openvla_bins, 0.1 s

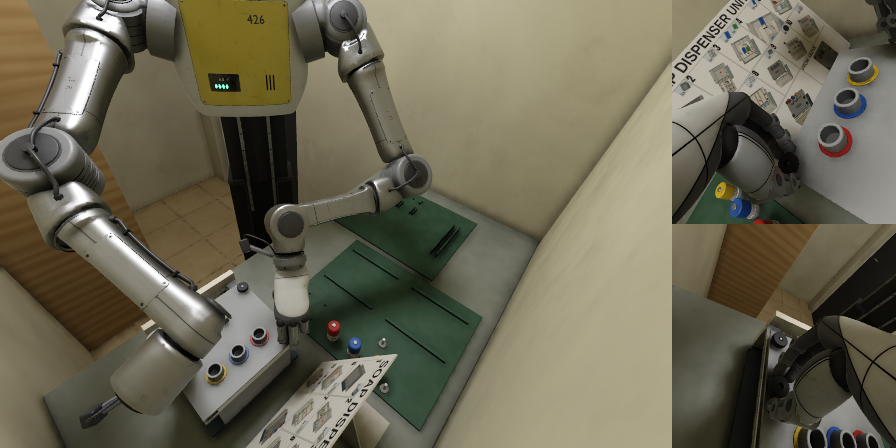R -302 274 587, -6 74 67, -48 -61 63, 27, tips 15 29 134, 25 72 135, 7 72 135, -11 43 71. L -102 223 662, -5 74 67, -19 -67 72, 25, tips 15 -30 134, 26 -70 136, 7 -72 135, -11 -44 71. Base. Camera 752, 6 -74 -67

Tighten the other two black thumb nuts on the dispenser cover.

128 128 128 128 128 128 53 128 129 128 128 127 128 128 127 128 128 128 128 128 128 128 128 128 128 15 128 126 128 128 128 128 128 130 128 128 128 128 128 128 128
